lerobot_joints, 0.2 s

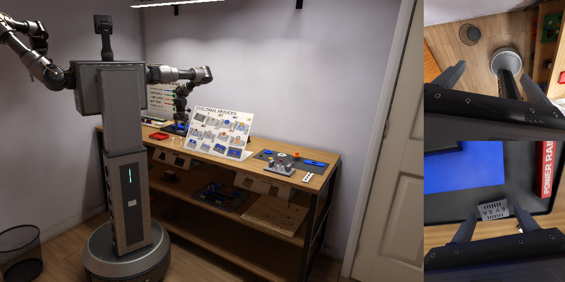R joints 74 93 -111 120 -57 -17 -4, 243 -544 45, -1 0 -100, -90 -43 1, 74. L joints 151 39 -123 125 -72 42 169, 396 285 437, 0 0 -100, 0 -100 0, 110. Torso joints 787. Base. Camera -1528 411 639, 77 -54 -32, -57 -82 2
{"right_j1.pos": 74.3, "right_j2.pos": 93.2, "right_j3.pos": -111.2, "right_j4.pos": 119.6, "right_j5.pos": -56.9, "right_j6.pos": -16.5, "right_j7.pos": -3.9, "right_grip.pos": 67, "left_j1.pos": 151.0, "left_j2.pos": 39.4, "left_j3.pos": -122.5, "left_j4.pos": 125.5, "left_j5.pos": -72.4, "left_j6.pos": 42.1, "left_j7.pos": 169.3, "left_grip.pos": 100, "t1.pos": 787.2, "forward.pos": 0.0, "left.pos": 0.0, "turn_left.pos": 0.0}

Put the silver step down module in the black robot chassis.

{"right_j1.pos": 73.1, "right_j2.pos": 92.4, "right_j3.pos": -112.2, "right_j4.pos": 118.6, "right_j5.pos": -54.5, "right_j6.pos": -17.1, "right_j7.pos": -4.5, "right_grip.pos": 67, "left_j1.pos": 151.0, "left_j2.pos": 39.5, "left_j3.pos": -122.5, "left_j4.pos": 125.6, "left_j5.pos": -72.4, "left_j6.pos": 42.1, "left_j7.pos": 169.3, "left_grip.pos": 100, "t1.pos": 787.2, "forward.pos": 0.1, "left.pos": 0.0, "turn_left.pos": 0.0}
